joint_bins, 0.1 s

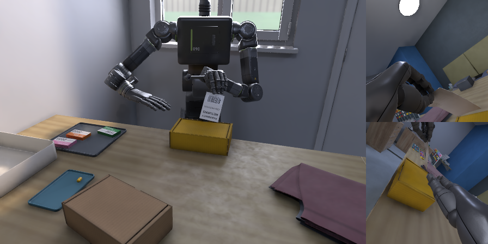R joints 26 45 -20 90 97 -63 -58, 486 -231 899, 17 34 -93, 39 84 38, 29, tips 56 104 74, 26 143 97, 4 153 102, -18 145 97, -40 123 85. L joints 21 9 -55 115 -62 -73 63, 488 33 1012, 84 14 -53, -52 -8 -85, 0, tips 15 -40 123, 21 -50 125, 4 -51 125, -13 -47 122, -28 -49 110. Torso joints 325. Base. Camera 1510 -53 1321, -92 -4 -40, -4 100 0

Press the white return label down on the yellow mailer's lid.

128 128 128 128 128 128 128 77 128 128 128 128 128 128 128 128 128 128 128 128 128 128 128 128 128 128 128 128 128 128 0 128 127 128 128 128 128 128 128 128 128 128 128 128 128 128 128 128 128 128
